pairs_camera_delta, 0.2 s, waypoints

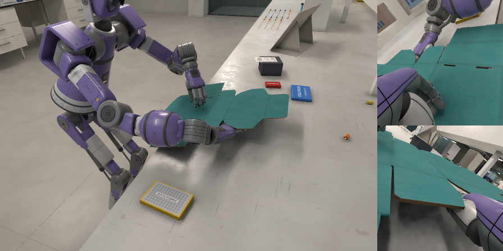R 137 81 970, 26 68 69, 72 -61 33, 30, tips 55 104 75, 27 144 96, 4 153 103, -18 145 97. L 23 -103 1129, 4 87 49, -39 -44 81, 40, tips 15 -19 124, 21 -74 125, 4 -74 125, -12 -75 122. Base. Camera 1479, -2 -83 -55

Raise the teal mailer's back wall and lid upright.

R: position x=+0 y=-3 z=-1 rotation rx=+0.1 ry=-0.5 rz=+0.1 grip=+1 thumb thumb_x=+1 thumb_y=+0 thumb_z=+0 index index_x=+0 index_y=+0 index_z=+0 middle middle_x=+0 middle_y=+0 middle_z=-1 ring ring_x=+0 ring_y=-1 ring_z=+1 | L: position x=+7 y=+17 z=+2 rotation rx=+4.8 ry=-4.8 rz=-1.4 thumb thumb_x=+0 thumb_y=+1 thumb_z=+0 index index_x=+0 index_y=+0 index_z=+0 middle middle_x=+0 middle_y=-1 middle_z=+0 ring ring_x=+0 ring_y=+0 ring_z=+0
